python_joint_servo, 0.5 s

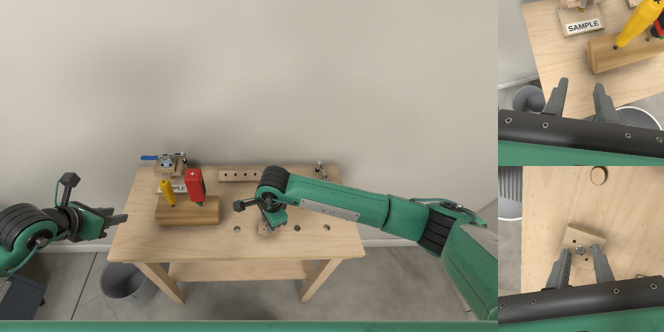R joints 48 26 -79 101 -128 89 -43, 480 -58 34, 0 1 -100, 90 43 0, 30. L joints -23 54 6 133 -133 62 8, 441 348 159, 56 -25 -79, -41 -91 0, 36. Torso joints 794. Base. Head 0 50. Camera 131 2 731, 64 0 -77, 0 -100 0
right.servo_j([0.841, 0.452, -1.370, 1.768, -2.232, 1.547, -0.757])
right.gripper.move(0.030)
left.servo_j([-0.393, 0.938, 0.107, 2.327, -2.314, 1.076, 0.135])
left.gripper.move(0.036)
torso.move(0.794)
base.move(0.000, 0.000, 0.000)
head.move(0.001, 0.874)

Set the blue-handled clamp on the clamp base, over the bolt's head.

right.servo_j([0.946, 0.532, -1.359, 1.803, -2.113, 1.565, -1.112])
left.servo_j([-0.392, 0.938, 0.106, 2.328, -2.315, 1.077, 0.136])
